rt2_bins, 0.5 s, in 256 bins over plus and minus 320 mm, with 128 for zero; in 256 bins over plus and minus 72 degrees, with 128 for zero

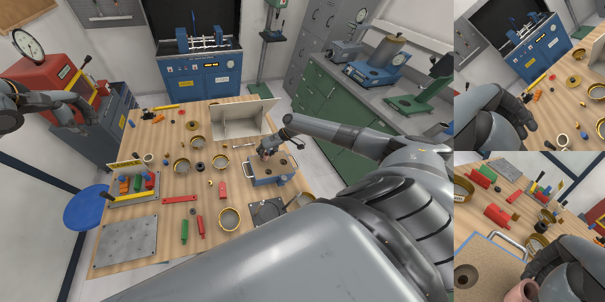R 459 -391 988, 1 1 -100, 32 95 2, 27, tips 16 24 124, 25 67 125, 6 67 124, -14 43 56. L 546 216 1346, 1 0 -100, -97 26 -1, 26, tips 16 -25 124, 25 -68 124, 6 -68 125, -13 -40 67. Base. Head -22 54. Camera 118 -28 1647, 54 -22 -81, -38 -92 0

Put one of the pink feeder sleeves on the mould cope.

0 129 128 125 128 128 128 223 128 128 128 128 128 128 128 128 128 128 128 128 128 128 128 128 128 128 185 128 128 128 128 128 128 128 128 128 128 128 128 128 128 128 128 128
